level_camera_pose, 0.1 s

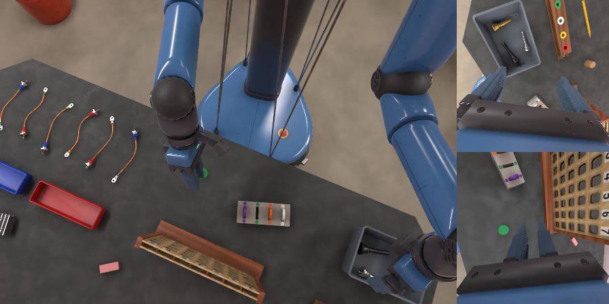R -77 701 90, 10 84 -53, -27 -49 -83, 22. L 324 646 -94, -3 97 -23, -79 -16 -59, 94. Camera 855, 0 98 21, 100 0 0
R481675272510584447473451417022 L581662226497597477421484441094

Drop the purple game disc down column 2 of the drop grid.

R483676271506584446487447416022
